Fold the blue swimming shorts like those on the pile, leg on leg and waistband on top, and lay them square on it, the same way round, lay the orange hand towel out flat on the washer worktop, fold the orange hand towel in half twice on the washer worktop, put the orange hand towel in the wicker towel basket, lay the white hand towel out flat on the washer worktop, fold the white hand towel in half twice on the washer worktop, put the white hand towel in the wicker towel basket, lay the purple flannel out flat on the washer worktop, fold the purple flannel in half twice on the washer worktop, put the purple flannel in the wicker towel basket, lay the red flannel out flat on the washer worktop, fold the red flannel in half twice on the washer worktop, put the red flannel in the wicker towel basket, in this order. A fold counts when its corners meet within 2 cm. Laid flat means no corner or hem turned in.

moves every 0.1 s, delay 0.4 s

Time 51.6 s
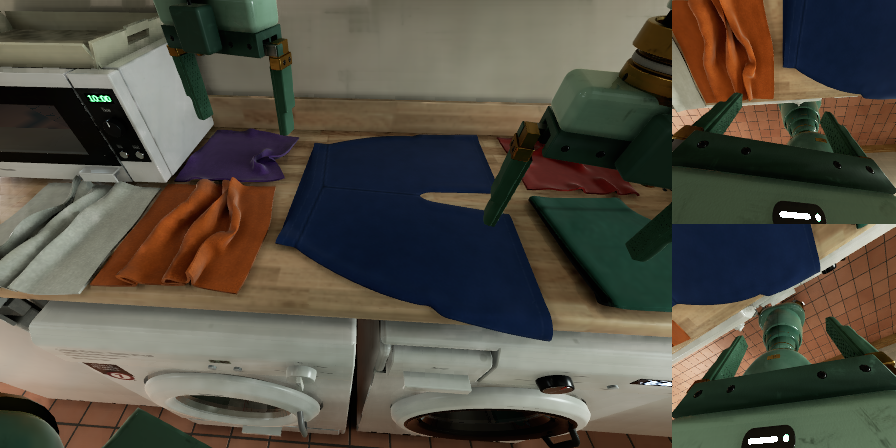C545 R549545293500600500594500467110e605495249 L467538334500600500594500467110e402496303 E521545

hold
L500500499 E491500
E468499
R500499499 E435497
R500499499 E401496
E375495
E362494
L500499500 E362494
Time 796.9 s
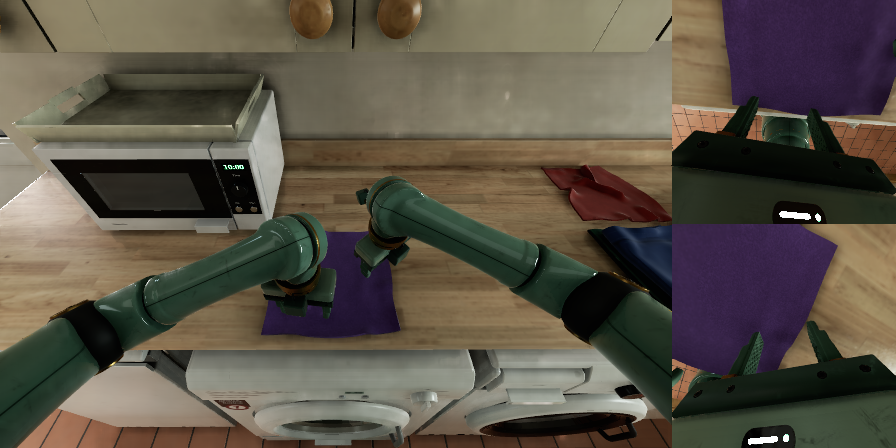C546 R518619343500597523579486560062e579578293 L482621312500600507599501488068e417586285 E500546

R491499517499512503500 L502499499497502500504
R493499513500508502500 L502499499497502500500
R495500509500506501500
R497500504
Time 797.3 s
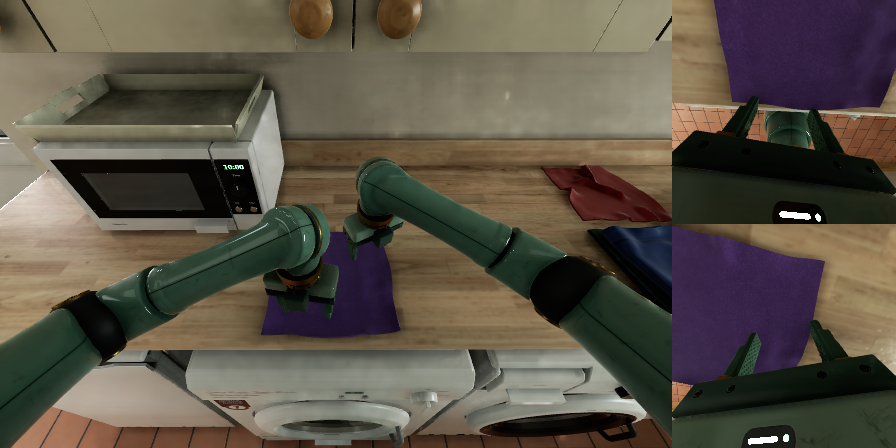C546 R514618352500598520591492541070e570575297 L483620311500600501599500484071e417584287 E500546

R499499501500501501503
hold
hold
hold
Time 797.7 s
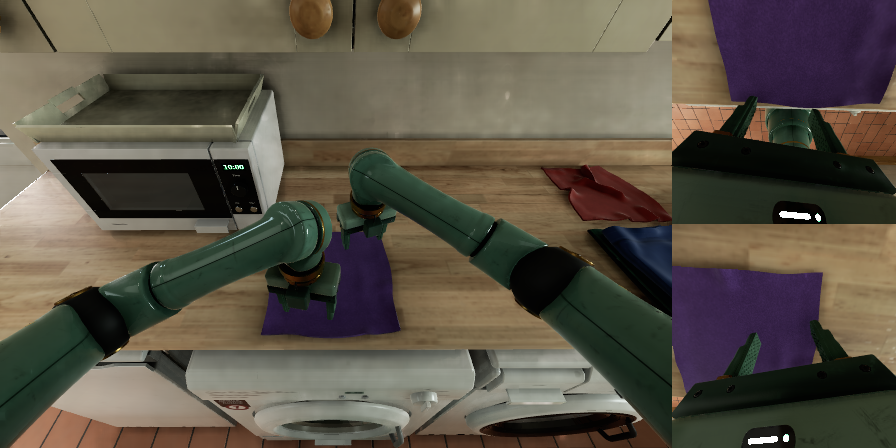C546 R511618356500598519595494532070e565573299 L483619311500600498598500483072e418584288 E500546

hold
hold
hold
hold
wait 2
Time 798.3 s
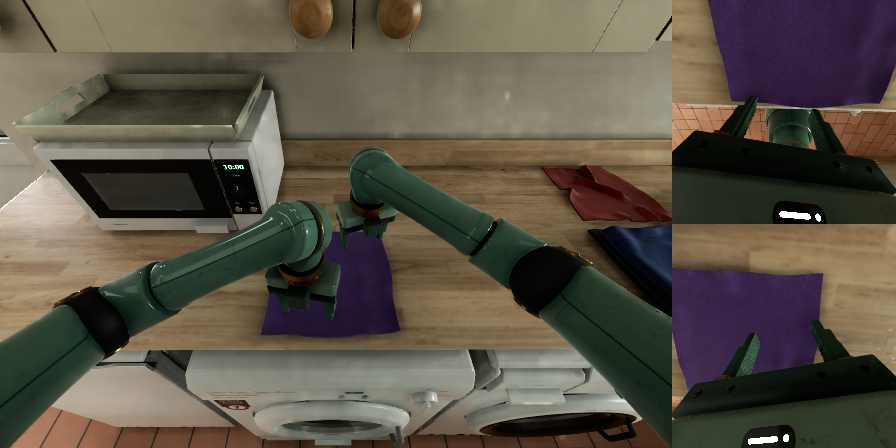C546 R511618356499598519595495531073e565573299 L483619311500600499598500483072e418584288 E500546

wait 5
R493500504501502500500 L504502499500499500500
R485501508501504500500 L507504500500497500500
R479504512501507501500 L509506500500495500500
R476507514501508502500 L509508500501494500500
R476509514501508502500 L510511500501493500500
R477510513501509501500 L510512500501493500500
R479513513501509501500 L508514500501493500500
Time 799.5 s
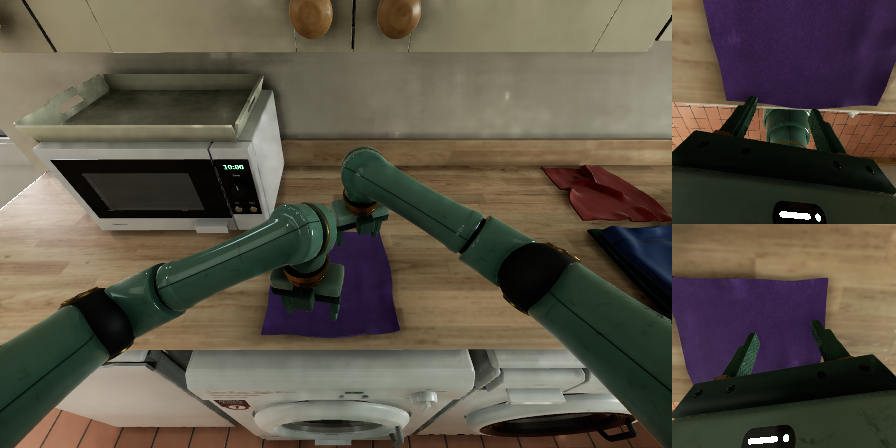C546 R507619359500598519596495528073e561573300 L485621311500600498599500486072e419584288 E500546

R481515512501507502500 L507515500501494500500
R484516511501506502500 L505515499500495500500
R488516508501505501500 L504513499500496500500
R492513505501503500500 L503511499500497500500
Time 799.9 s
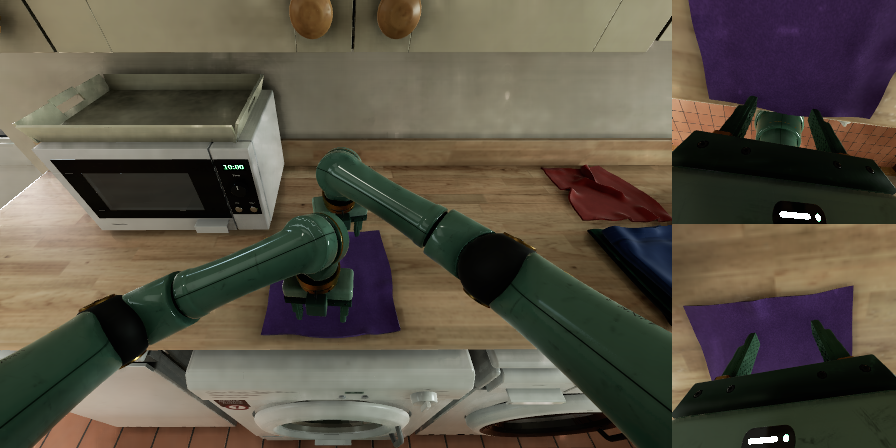C546 R496624366500598519599497513073e543568300 L490627311500600500600500497072e424588286 E500546

R496509503501502500500 L502508500500498500500
L501504500
R500501502501501500500
R500500501501501500497
